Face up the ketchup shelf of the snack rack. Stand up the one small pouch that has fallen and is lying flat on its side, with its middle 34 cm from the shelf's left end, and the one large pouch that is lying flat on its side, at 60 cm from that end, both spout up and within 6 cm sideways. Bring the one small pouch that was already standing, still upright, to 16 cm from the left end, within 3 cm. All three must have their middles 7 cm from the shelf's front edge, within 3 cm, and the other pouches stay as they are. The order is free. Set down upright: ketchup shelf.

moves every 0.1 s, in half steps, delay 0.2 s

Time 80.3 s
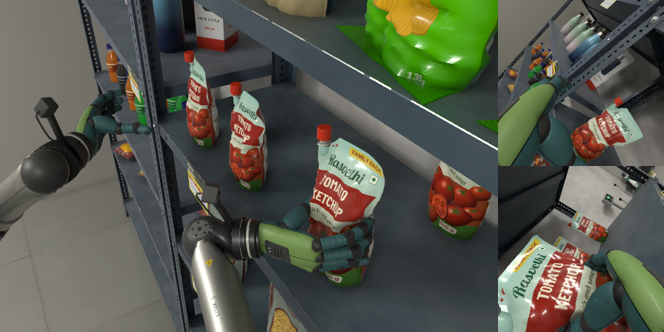C535 R536618384585481549549500413077t514490623i521583626m504580626r487585622l472605601e502649305 L444611452585504553553498415096t515536606i521370607m504370608r488369604l470376585e360666432

Rt501538501i499484498m500491498r500496500
Rt501537499i499483498m500490498r500496500
Rt502532497i500484497m500490498
Rt502528496i500484497m500489498
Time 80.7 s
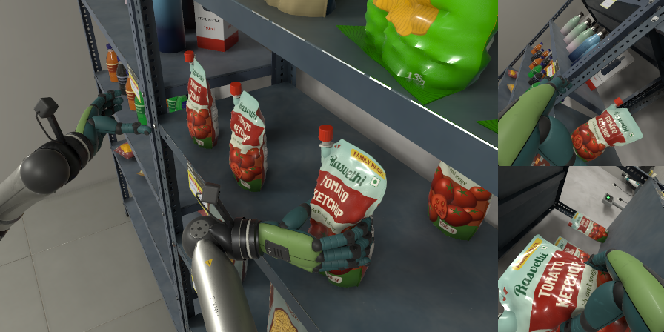C535 R536618384585481549549500413062t515502625i521580625m504579625r488588622l472605602e502649305 L444611452585504553553498415096t515536606i521370607m504370608r488369604l470376585e360666432

Rt502527495i500483497m500488498
Rt502526495i500482497m500487498r500496500
Rt502527494i500480496m500486498r500496500
Rt502524495i500482497m500486498
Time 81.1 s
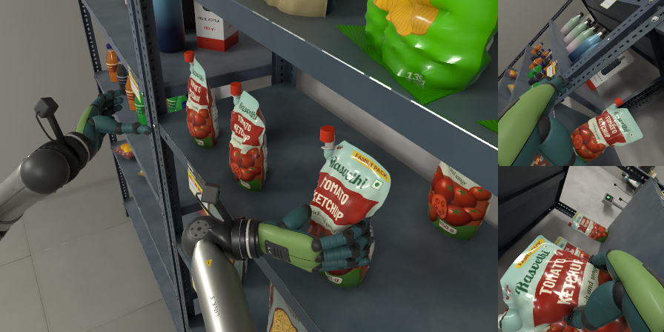C535 R536618384585481549550500413048t515513625i520576625m504575625r488587622l472605602e502649305 L444611452585504553553498415096t515536606i521370607m504370608r488369604l470376585e360666432

Rt502518496i500484497
Rt501512498i500488498m500490498
Rt501509499i501490499m501491499r499499500
Rt501508500i501492499m501492499
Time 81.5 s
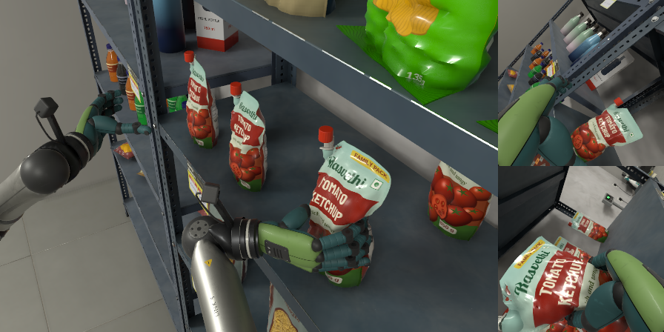C535 R536618384585481549550500413043t515514624i520572625m504571625r488585622l472605602e502649305 L444611452585504553553498415096t515536606i521370607m504370608r488369604l470376585e360666432

Rt501508500i500493499m500493499
Rt501508500i500493499
Rt501512500
Rt501517500i500490498m500491498
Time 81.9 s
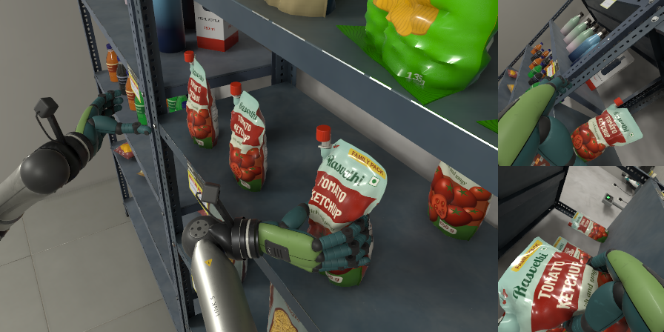C535 R536618384585481549550500413052t514505624i521573626m504571626r488585622l472605602e502649305 L444611452585504553553498415096t515536606i521370607m504370608r488369604l470376585e360666432

Rt501520500i500489498
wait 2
Rt501516499i500491498
hold
Rt501515499i500492498
Rt501514500m501493498
Rt501513501i500493499
Rt501513500
Rt502516500i500492499
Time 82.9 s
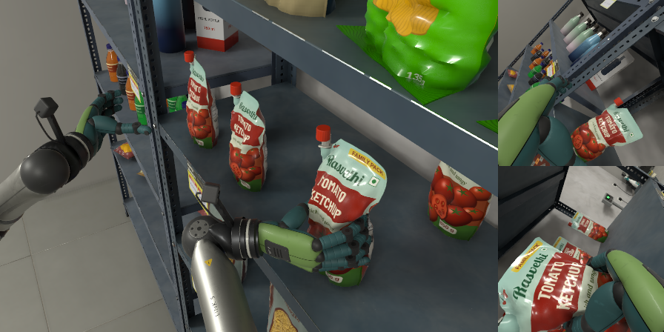C535 R536618384585481549550500413052t514505624i521572626m504570626r488585622l472605602e502649305 L444611452585504553553498415096t515536606i521370607m504370608r488369604l470376585e360666432

Rt502521499i499489497m500491498
Rt502522499i499488497r500498500
Rt502520499
Rt501518500i500491499m500492499
